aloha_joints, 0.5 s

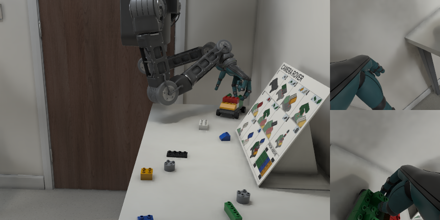R joints 8 1 -45 115 -36 -110 44, 413 -68 75, -7 -25 -97, 94 -35 2, 11, tips 15 33 125, 24 58 126, 6 60 124, -11 43 56. L joints -27 11 -4 139 1 -74 11, 361 232 41, 1 0 -100, -100 0 -1, 96, tips 15 12 123, 21 -106 124, 4 -106 125, -13 -107 122. Torso joints 304. Base. Camera 359 -1556 449, -17 94 -29, 98 18 1
[-0.477, 0.190, -0.062, 2.428, 0.020, -1.291, 0.193, 1.00, 0.015, 0.012, 0.123, 0.021, -0.106, 0.124, 0.004, -0.106, 0.125, -0.013, -0.107, 0.122, 0.135, 0.018, -0.779, 2.007, -0.636, -1.918, 0.772, 0.12, 0.015, 0.033, 0.125, 0.024, 0.058, 0.126, 0.006, 0.060, 0.124, -0.011, 0.043, 0.056, 0.304, 0.000, 0.000, 0.000]

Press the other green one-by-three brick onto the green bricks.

[-0.477, 0.190, -0.063, 2.428, 0.020, -1.292, 0.193, 1.00, 0.015, 0.012, 0.123, 0.021, -0.106, 0.124, 0.004, -0.106, 0.125, -0.013, -0.107, 0.122, 0.133, 0.019, -0.778, 2.003, -0.635, -1.915, 0.774, 0.33, 0.015, 0.024, 0.125, 0.024, 0.070, 0.126, 0.006, 0.070, 0.125, -0.011, 0.042, 0.062, 0.304, 0.000, 0.000, 0.000]
